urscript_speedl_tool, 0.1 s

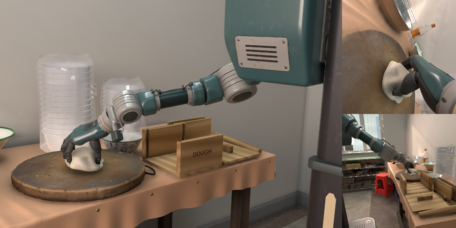R -248 390 1165, -16 92 36, -98 -13 -12, 60, tips 6 5 125, 20 75 125, 5 84 125, -12 95 122, -28 80 109. Base. Camera 446, 0 21 98, 100 -2 0

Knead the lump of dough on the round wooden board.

speedl(in_tool([-0.010, 0.002, -0.024, 0.05, 0.34, 0.58]), a=5)
rq_move(236)
set_thumb([0.000, 0.000, 0.000])
set_index([0.000, 0.000, 0.000])
set_middle([0.000, 0.000, 0.000])
set_ring([0.001, -0.019, -0.002])
set_little([0.000, 0.000, 0.000])
set_base([0.000, 0.000, 0.00])
